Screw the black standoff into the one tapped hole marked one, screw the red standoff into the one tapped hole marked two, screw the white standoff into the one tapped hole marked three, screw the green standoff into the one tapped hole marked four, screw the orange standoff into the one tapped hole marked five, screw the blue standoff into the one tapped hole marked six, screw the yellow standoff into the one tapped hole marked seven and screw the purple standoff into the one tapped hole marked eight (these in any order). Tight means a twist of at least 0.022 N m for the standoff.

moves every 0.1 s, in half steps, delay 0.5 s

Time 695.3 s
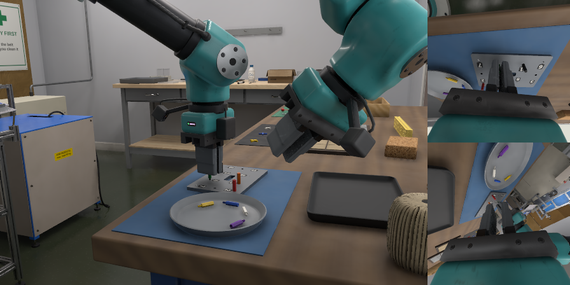C513 R520534377439573531422451462014 L495552415500600501557499582005

L500500500500606500500
L500500500500606500500
L500500500501606502500
L500500500501602502500
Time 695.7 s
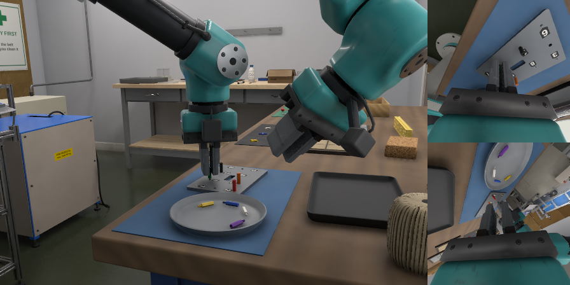C513 R520534377439573531422451462014 L495552415500600500600500507005

L500500500500604500500
L500500500500606500500
L500500500500604500500
L500500500500606500500
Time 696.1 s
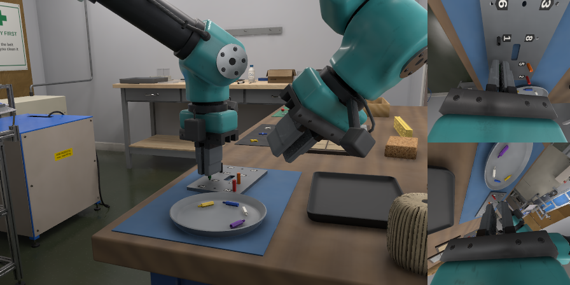C513 R520534377439573531422451462014 L495552415501600500574500433005

L500500500500606500500
L500500500501604502500
L500500500501604502500
L500500500500606500500
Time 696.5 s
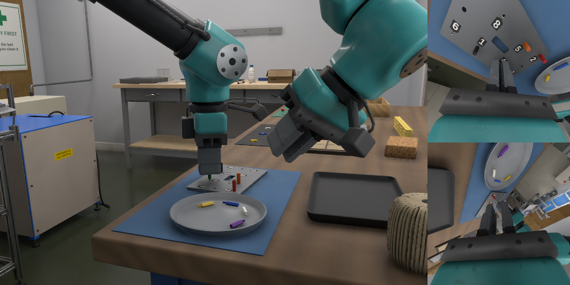C513 R520534377439573531422451462014 L495552415500600501505501400005

L500500500500604500500
L500500500500604500500
L500500500498604501500
L500500500498604501500
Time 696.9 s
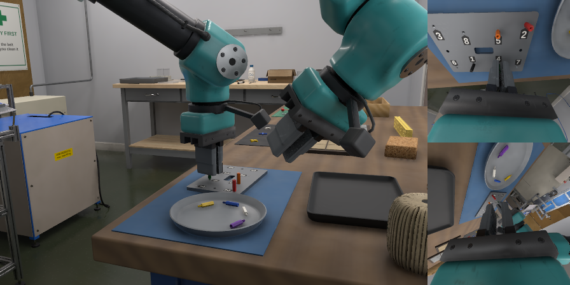C513 R520534377439573531422451462014 L495552415500600501431501427005

L500500500500604500500
L500500500500594500500
L500500500500570500500
L500500500500542500500
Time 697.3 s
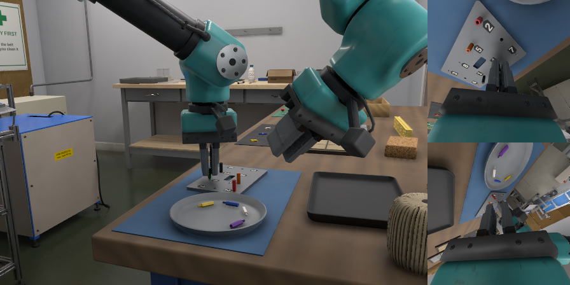C513 R520534377439573531422451462014 L495552415500600501401500489005

L500500500500520500500
hold
hold
L500500500500480500510
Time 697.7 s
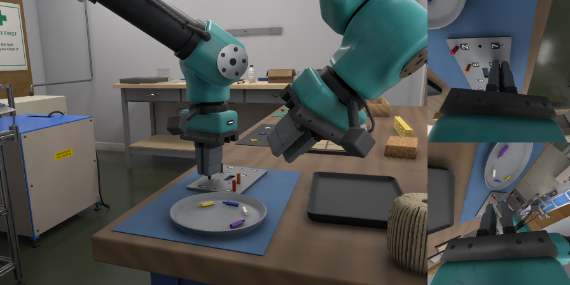C513 R520534377439573531422451462014 L494552415500600500422500562005

L500500500500456500508
L500500500500428500500
L500500500500406500500
L500500500502398499500
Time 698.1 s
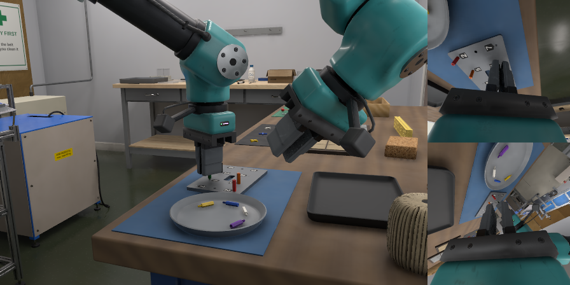C513 R520534377439573531422451462014 L494552415500600501442499582005

L500500500502396499500
L500500500500396500500
L500500500500394500500
L500500500500394500500
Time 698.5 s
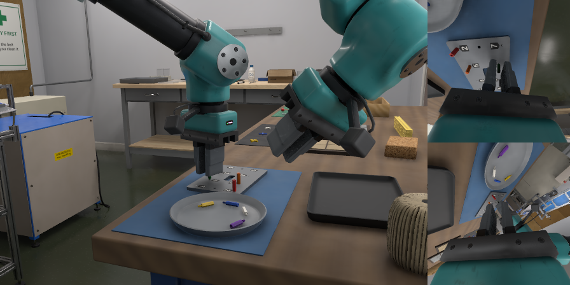C513 R520534377439573531422451462014 L494552415500600500419500559013

L500500500500396500500
L500500500500394500500
L500500500500396500500
L500500500502396499500
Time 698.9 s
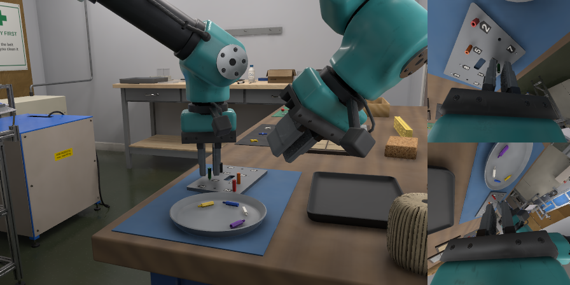C513 R520534377439573531422451462014 L494552415500600501401500485013

L500500500502394499500
L500500500500394500500
L501500502500396500500
L500500500500394500500
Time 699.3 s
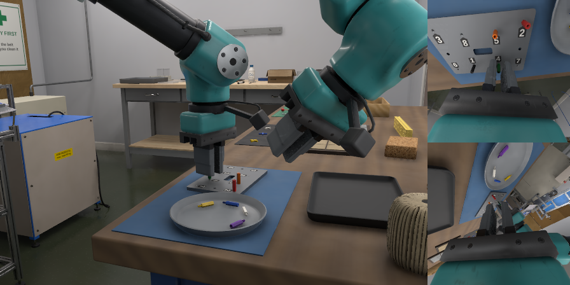C513 R520534377439573531422451462014 L494552415500600500434500425013

L500500500500396500500
L500500500500396500500
L500500500500396500500
L500500500502396499500
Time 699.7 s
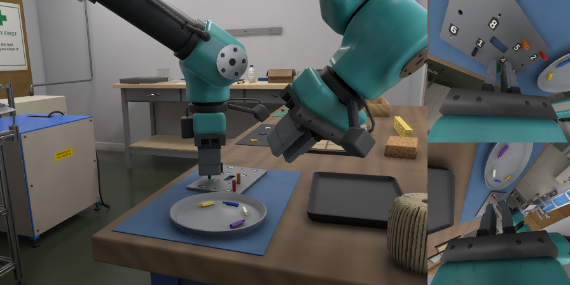C513 R520534377439573531422451462014 L494552415500600501518501402013

L500500500502394499500
L500500500499396498500
L500500500499396498500
L500500500500394500500
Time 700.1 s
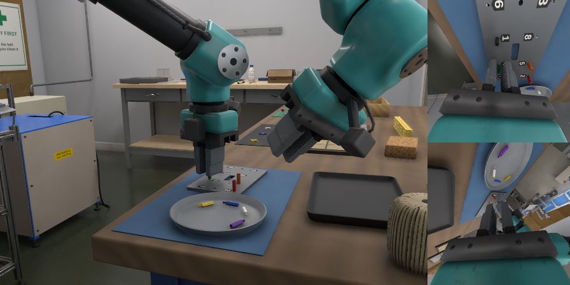C513 R520534377439573531422451462014 L495552415500600500583500444013

L500500500500396500500
L500500500500396500500
L500500500500394500500
L500500500500396500500
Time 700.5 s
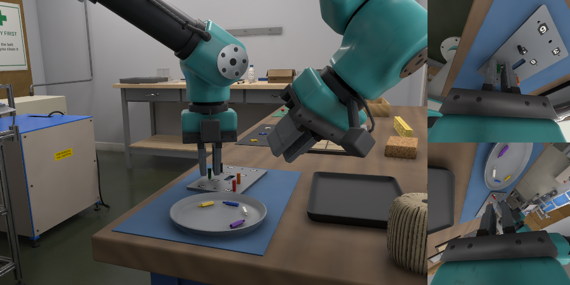C513 R520534377439573531422451462014 L495552415500600501600500510013

L500500500502412499500
L500500500502438499496
L500500500500478500500
L500500500500520500497
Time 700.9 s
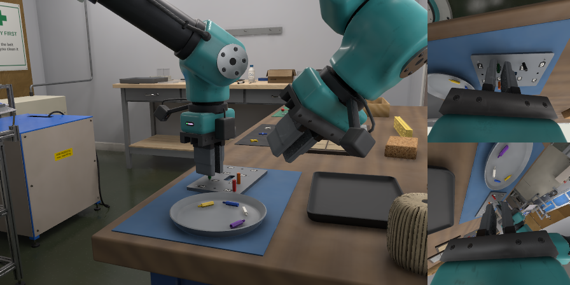C513 R520534377439573531422451462014 L495552415500600500562500578013

L500500500500560500500
L500500500500588500500
L500500500500600500500
L500500500501604502500
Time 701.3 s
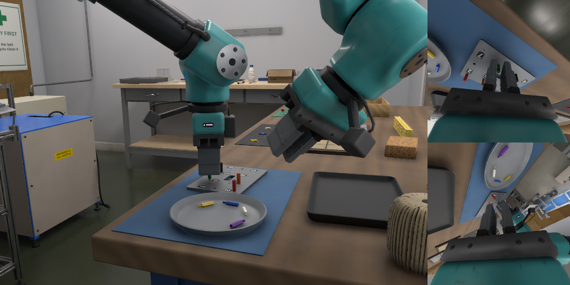C513 R520534377439573531422451462014 L495552415500600501493499600008

L500500500501606502500
L500500500498604501500
L500500500498606501500
L500500500500604500500
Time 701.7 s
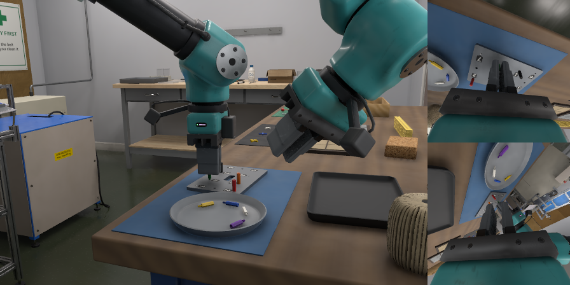C513 R520534377439573531422451462014 L495552415501600501531499595005

L500500500500604500500
L500500500500606500500
L500500500500604500500
L500500500500604500500
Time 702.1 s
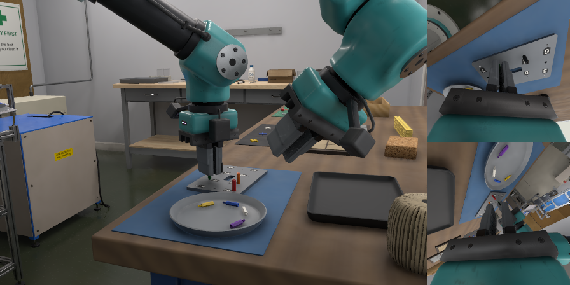C513 R520534377439573531422451462014 L495552415500600501590500544005

L500500500500606500500
L500500500500604500500
L500500500501604502500
L500500500501606502500
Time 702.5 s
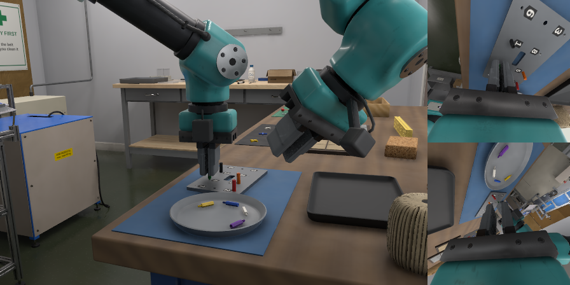C513 R520534377439573531422451462014 L494552415500600500597500477005

L502500499500604500500
L502500499498606501500
L500500500500604500500
L500500500500604500500
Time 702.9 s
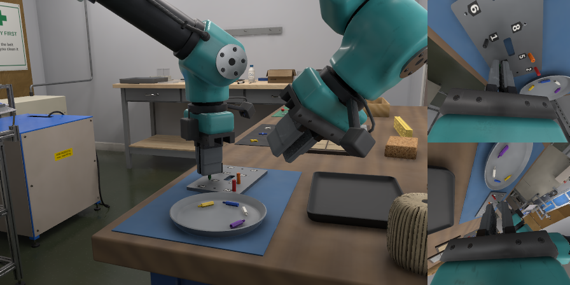C513 R520534377439573531422451462014 L494552415501600501552500414005

L500500500500606500500
L500500500500606500500
L500500500500604500500
L500500500500606500500
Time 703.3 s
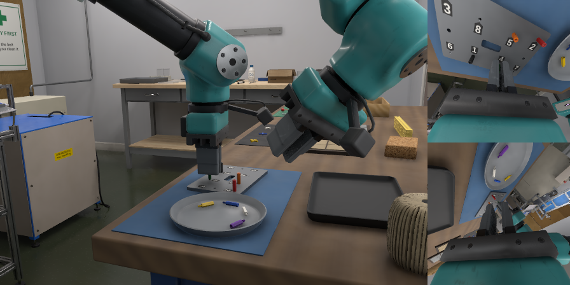C513 R520534377439573531422451462014 L495552415500600500465500406005

L500500500500606500500
L500500500500604500500
L500500500500606500500
L500500500500594500500
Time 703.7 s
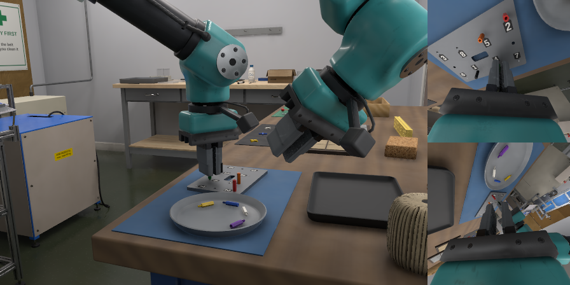C513 R520534377439573531422451462014 L495552415500600501413500451005

L500500500500570500500
L500500500501546502500
hold
L500500500500504500500
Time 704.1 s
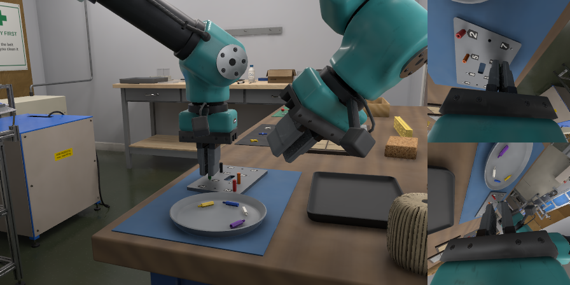C513 R520534377439573531422451462014 L495552415500600501407500537005

hold
hold
L500500500500480500510
L500500500500458500508
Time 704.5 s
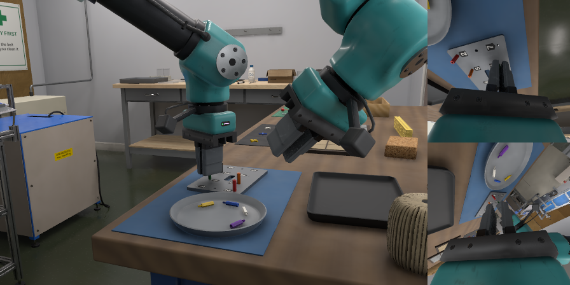C513 R520534377439573531422451462014 L495552415500600501440499580005

L500500500500430500500
L500500500500406500500
L500500500500396500500
L500500500500394500500
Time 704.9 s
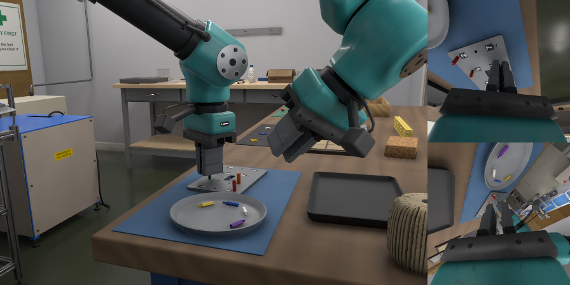C513 R520534377439573531422451462014 L495552415500600501442499581005

L500500500500394500500
L500500500500394500500
L500502500500396500500
L500502500500394500500
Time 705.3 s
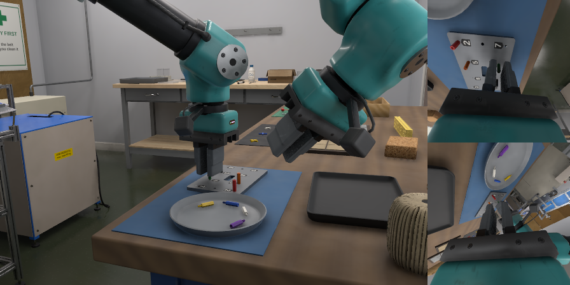C513 R520534377439573531422451462014 L495552415500600501410500544013

L500500500502394499500
L500500500502396499500
L500500500500396500500
L500500500500396500500
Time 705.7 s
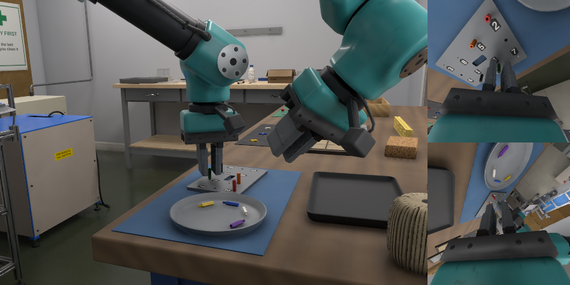C513 R520534377439573531422451462014 L495552415500600500406500466013

L500500500500394500500
L500500500500394500500
L500500500500394500500
L500500500500396500500
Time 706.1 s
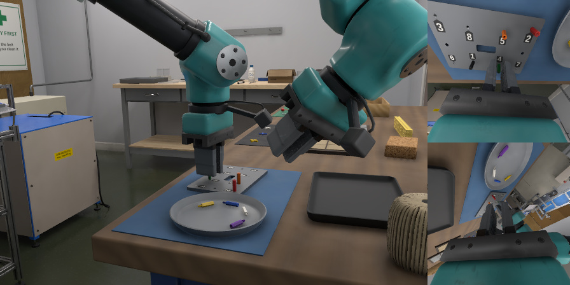C513 R520534377439573531422451462014 L495552415500600501450501413013

L500500500500398500500
L500500500502394499500
L500500500502394499500
L500500500499396498500
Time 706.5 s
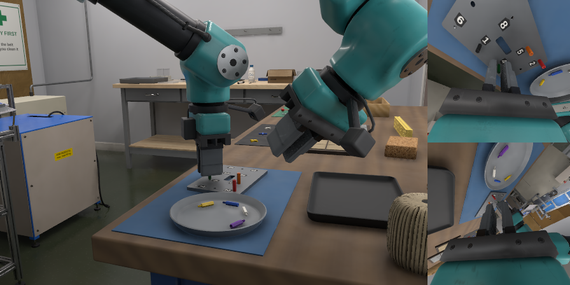C513 R520534377439573531422451462014 L495552415500600501537501407013

L500500500499396498500
L500500500500396500500
L500500500500396500500
L500500500500394500500
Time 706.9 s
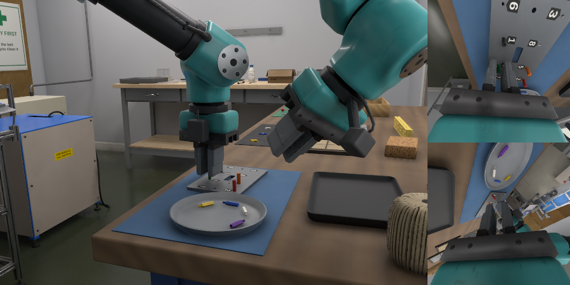C513 R520534377439573531422451462014 L495552415500600500588500453013

L500500500500394500500
L500500500500394500500
L500500500502398499500
L500500500502414499500
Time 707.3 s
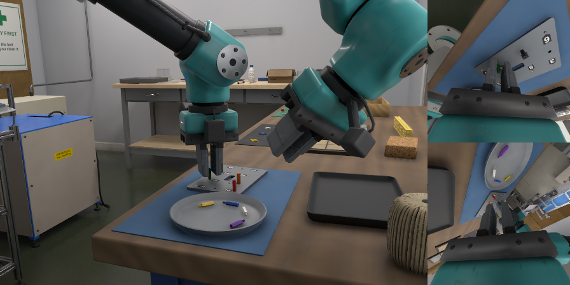C513 R520534377439573531422451462014 L495552415500600500596500530013

L500500500500438500496
L500500500500478500500
L500500500500520500497
L500500500500558500500
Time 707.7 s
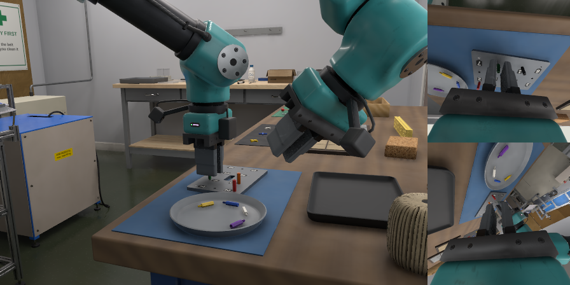C513 R520534377439573531422451462014 L495552415500600500545500589013

L500500500500588500500
L500500500500602500500
L500500500500604500497
L500500500500606500500
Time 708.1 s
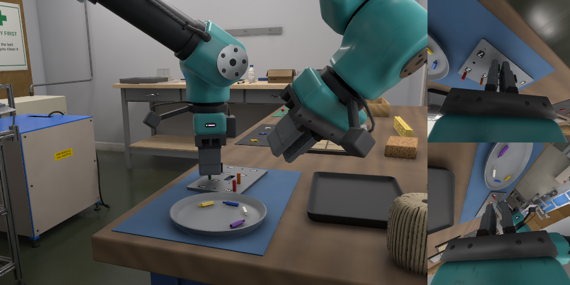C513 R520534377439573531422451462014 L495552415500600501492499600007

L500500500499606503500
L500500500499604503504
L500500500500606500500
L500500500499606498500
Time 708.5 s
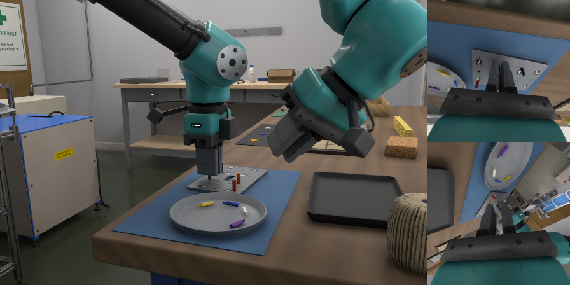C513 R520534377439573531422451462014 L495552415500600501548499588005

L500500500500604500500
L500500500500604500500
L500500500500602500500
L500500500500604500500
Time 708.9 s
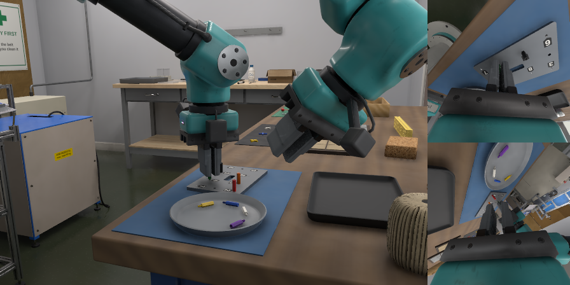C513 R520534377439573531422451462014 L495552415500600500593500536005

L500500500501606502500
L500500500501606502500
L500500500500604500500
L500500500498606501500
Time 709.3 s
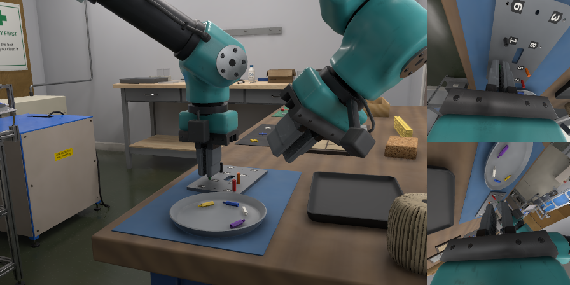C513 R520534377439573531422451462014 L495552415500600501586500449005

L500500500500604500500
L500500500500604500500
L500500500500606500500
L500500500500604500500
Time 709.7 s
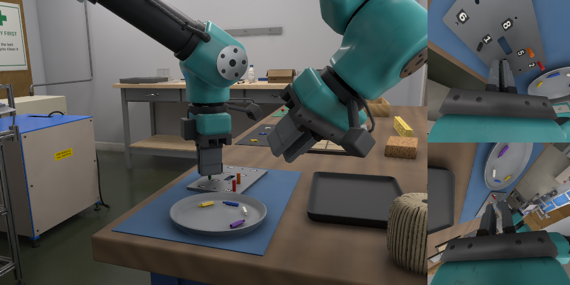C513 R520534377439573531422451462014 L494552415500600501524501403005

L500500500500604500500
L500500500500606500500
L500500500500606500500
L500500500500604500500
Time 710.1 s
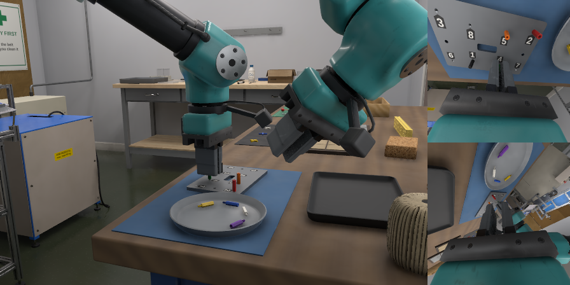C513 R520534377439573531422451462014 L494552415500600501456501410005

L500500500500604500500
L500500500500604500500
L500500500500594500500
L500500500500572500500
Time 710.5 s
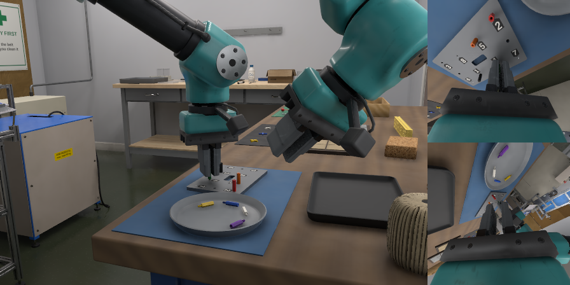C513 R520534377439573531422451462014 L494552415500600501402500479005

L500500500500544500500
L500500500500520500500
hold
hold
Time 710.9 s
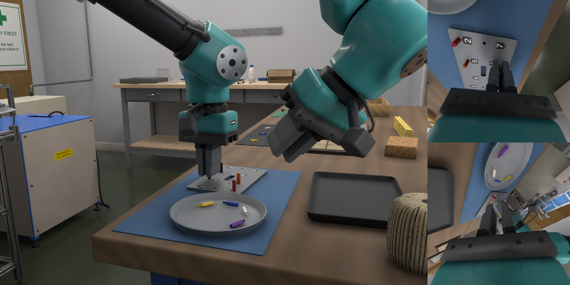C513 R520534377439573531422451462014 L494552415500600501416500554005

L500500500500480500510
L500500500500456500507
L500500500500428500500
L500500500500408500500
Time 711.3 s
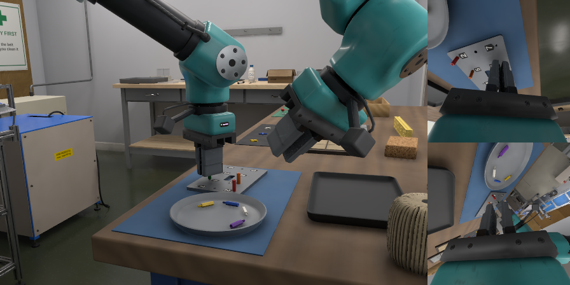C513 R520534377439573531422451462014 L495552415500600501442500581005

L500500500500400500500
L500500500500394500500
L500500500500394500500
L500500500500394500500
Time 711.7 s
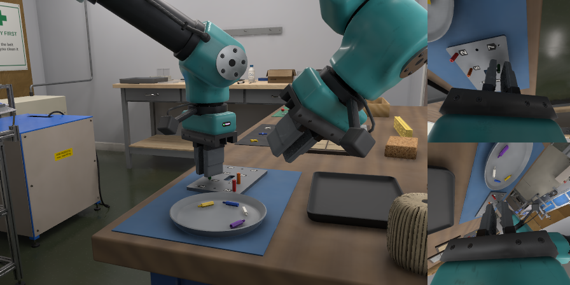C513 R520534377439573531422451462014 L494552415500600501434500575012

L500500500500396500500
L500500500500396500500
L500500500500394500500
L500500500500396500500
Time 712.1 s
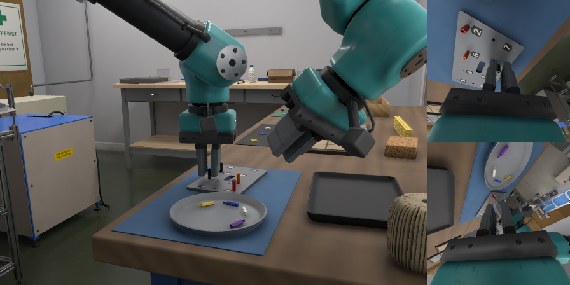C513 R520534377439573531422451462014 L494552415500600501400500506012

L500500500500398500500
L500500500500396500500
L500500500500396500500
L500500500500394500500
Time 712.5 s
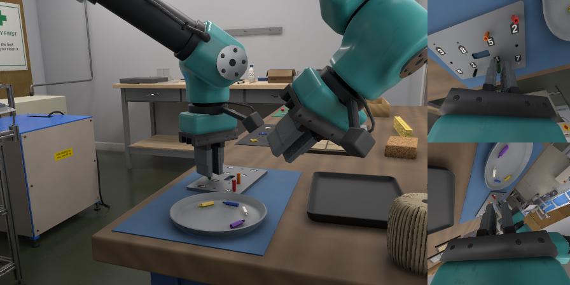C513 R520534377439573531422451462014 L494552415500600501427501432012

L500500500500394500500
L500500500500396500500
L500500500500396500500
L500500500500396500500
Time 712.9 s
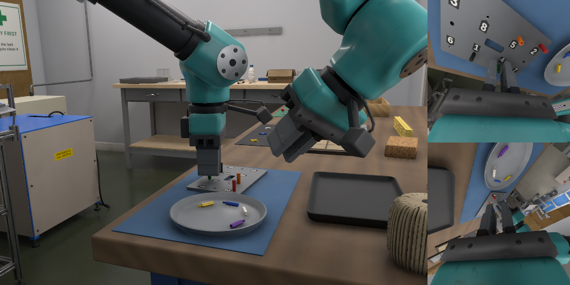C513 R520534377439573531422451462014 L495552415500600500488500401012

L500500500500396500500
L500500500502394499500
L500500500502396499500
L500500500500396500500
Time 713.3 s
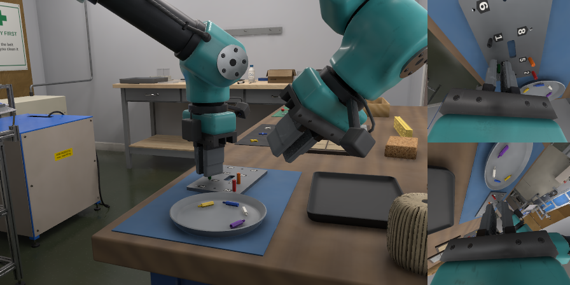C513 R520534377439573531422451462014 L495552415500600500570500429012

L500500500500394500500
L500500500500396500500
L500500500500396500500
L500500500500394500500
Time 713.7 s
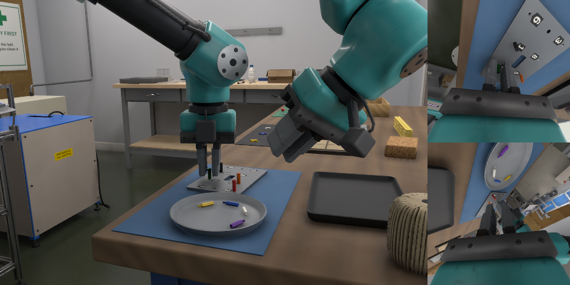C513 R520534377439573531422451462014 L495552415500600501600500500012

L500500500502394499500
L500500500502412499500
L500500500500438500497
L500500500500478500497
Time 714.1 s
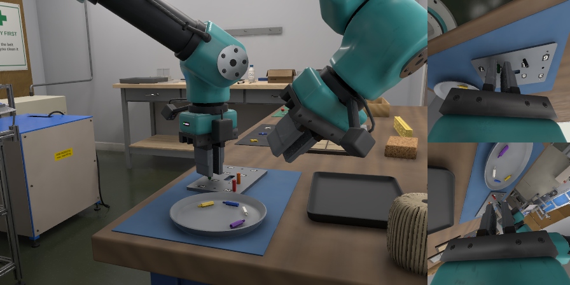C513 R520534377439573531422451462014 L495552415500600500570500571012

L500500500500520500497
L500500500500558500497
L500500500500588500500
L500500500500602500500
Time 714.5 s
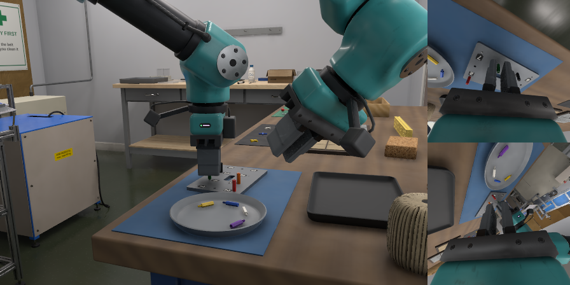C513 R520534377439573531422451462014 L495552415500600501503499600012

L500500500500606500500
L500500500500604500497
L500500500498604501500
L500500500498604501500
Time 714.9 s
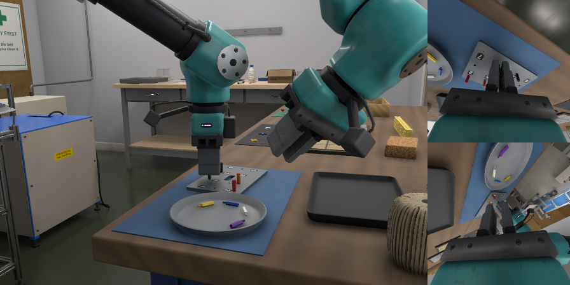C513 R520534377439573531422451462014 L495552415500600501504499600005

L500500500500606500504
L500500500500606500500
L500500500500604500500
L500500500500604500500
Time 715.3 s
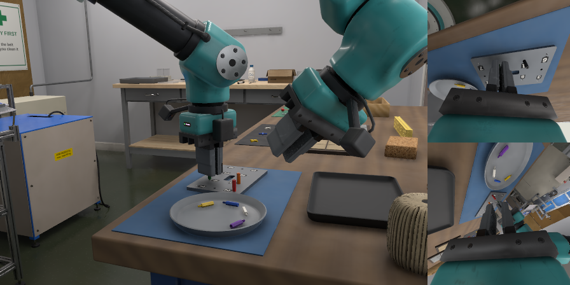C513 R520534377439573531422451462014 L495552415500600501579499562004

L500500500500606500500
L500500500500604500500
L500500500500606500500
L500500500501606502500
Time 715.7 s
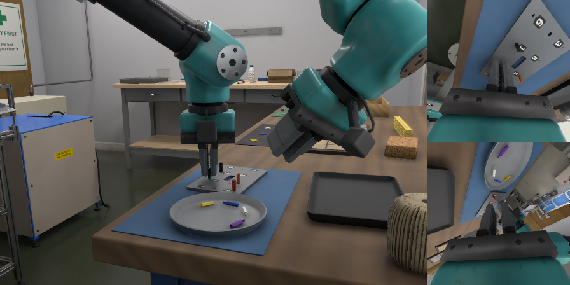C513 R520534377439573531422451462014 L494552415500600500599500486004

L500500500501606502500
L500500500500604500500
L500500500500606500500
L500500500500604500500
